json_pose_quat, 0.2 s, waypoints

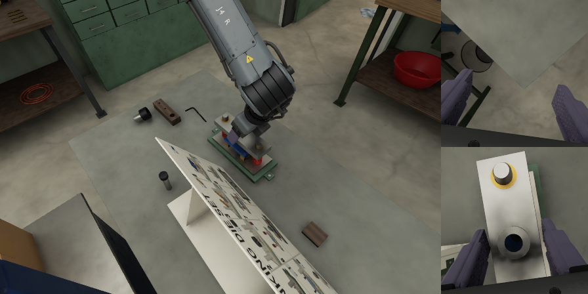R 184 -399 98, -29 -29 -91, -70 71 0, 62. L 452 -10 331, 9 -13 -99, -97 20 -11, 94. Base. Camera 643 -398 627, -60 -9 -79, -8 100 -5
{"right": {"position": [0.184, -0.399, 0.098], "rotation": [0.195, 0.372, -0.904, 0.081], "gripper": 0.062}, "left": {"position": [0.452, -0.010, 0.331], "rotation": [0.009, 0.628, -0.774, 0.079], "gripper": 0.094}, "base": [0.000, 0.000, 0.000]}

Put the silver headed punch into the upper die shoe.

{"right": {"position": [0.184, -0.399, 0.111]}, "left": {"position": [0.452, -0.010, 0.332]}}
